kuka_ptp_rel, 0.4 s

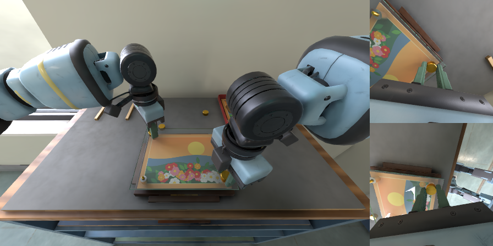R joints 146 32 -102 129 107 -79 163, 364 -100 81, 0 -1 -100, -94 -35 0, 25. L joints 128 28 -86 99 95 -97 -165, 510 105 80, 0 3 -100, 83 55 2, 25. Torso joints 331. Base. Head 0 44. Camera 220 0 396, 72 0 -69, 0 -100 0

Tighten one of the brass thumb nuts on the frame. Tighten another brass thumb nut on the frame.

R: PTP_REL {A1 -2.37, A2 0.39, A3 2.74, A4 -0.10, A5 -0.78, A6 -2.18, A7 -30.37}
R: GRIP(35.3)
L: PTP_REL {A1 1.43, A2 0.12, A3 -1.56, A4 0.01, A5 1.06, A6 1.27, A7 30.90}
L: GRIP(36.1)
SET_torso({t1 -1.5})
